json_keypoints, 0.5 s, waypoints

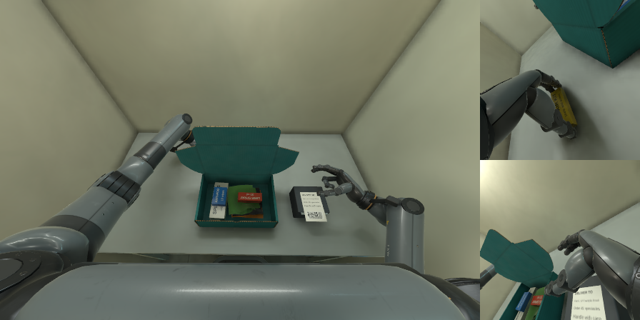R 396 -280 173, 10 98 -17, 99 -10 -1, 80, tips 17 -2 124, 28 95 125, 6 95 125, -13 40 66. L 605 164 21, 0 -5 -100, 7 100 -5, 90, tips 16 6 124, 29 -101 125, 6 -99 124, -13 -40 67. Base. Head 0 54. Camera 123 0 679, 58 0 -81, 0 -100 0
{"right": {"points": [383.8, -397.9, 192.8, 346.3, -275.0, 172.9, 445.7, -285.4, 172.3], "thumb": [16.8, -1.5, 123.7], "index": [28.0, 94.8, 124.9], "middle": [5.6, 95.0, 125.1], "ring": [-13.1, 40.5, 66.5]}, "left": {"points": [604.9, 169.0, 140.5, 609.0, 218.2, 18.1, 601.1, 108.9, 23.1], "thumb": [16.3, 5.9, 123.5], "index": [28.6, -101.3, 124.8], "middle": [5.6, -99.3, 124.4], "ring": [-13.1, -40.1, 67.1]}, "base": [0.0, 0.0, 0.000], "head": [0.001, 0.949]}

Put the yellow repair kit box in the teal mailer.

{"right": {"points": [383.8, -397.8, 192.8, 346.2, -275.0, 172.9, 445.7, -285.4, 172.3], "thumb": [17.0, -1.5, 123.7], "index": [27.6, 95.0, 124.9], "middle": [5.6, 95.2, 125.0], "ring": [-13.3, 40.4, 66.2]}, "left": {"points": [604.9, 169.1, 140.5, 608.2, 208.1, 18.6, 601.8, 119.0, 22.7], "thumb": [16.7, -18.3, 124.6], "index": [27.3, -88.3, 126.3], "middle": [5.6, -89.0, 124.8], "ring": [-13.1, -40.1, 61.4]}}
